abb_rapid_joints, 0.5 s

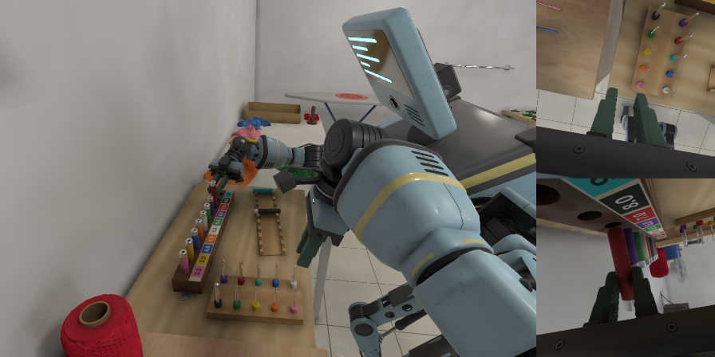R joints 88 37 -44 73 -64 63 -62, 661 -163 102, 24 90 -35, -97 26 0, 16. L joints 151 61 -87 132 -74 98 -108, 395 252 225, 26 1 -97, 1 -100 -1, 21. Torso joints 345. Base. Camera 441 647 567, 5 -89 -45, -100 -8 4
T_ROB_R: MoveAbsJ [88.3,37.3,-44.3,72.8,-64.2,62.8,-62.3], vmax, fine, tool0;
T_ROB_R: g_MoveTo 16.4;
T_ROB_L: MoveAbsJ [151.2,61.3,-86.9,132.1,-74.1,97.5,-107.7], vmax, fine, tool0;
T_ROB_L: g_MoveTo 21.0;
Set_torso [344.9];
Set_base [0.0,0.0,0.0];

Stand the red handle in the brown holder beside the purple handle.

T_ROB_R: MoveAbsJ [85.9,36.4,-44.2,71.1,-64.2,62.2,-65.9], vmax, fine, tool0;
T_ROB_R: g_MoveTo 0.4;
